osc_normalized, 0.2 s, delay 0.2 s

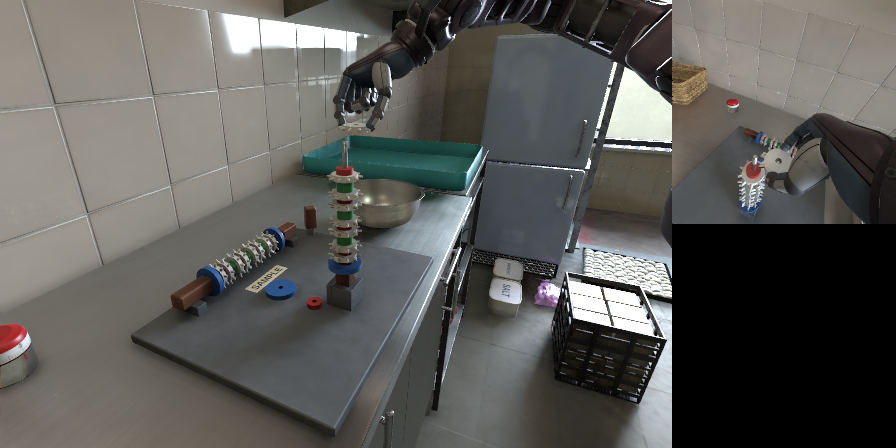R 472 -104 294, 3 46 -89, 100 -7 0, 19, tips 13 18 104, 13 60 105, 5 38 53, -9 36 47, -18 35 43. Base. Camera 284 401 372, 37 -84 -40, -92 -40 -1

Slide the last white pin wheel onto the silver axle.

[0.000, 0.031, -0.002, 0.000, 0.000, 0.000, 0.92, 0.000, 0.000, 0.000, 0.000, 0.000, 0.000, 0.000, 0.000, 0.000, 0.000, 0.000, 0.000, 0.000, 0.000, 0.000, 0.000, 0.000, 0.000]
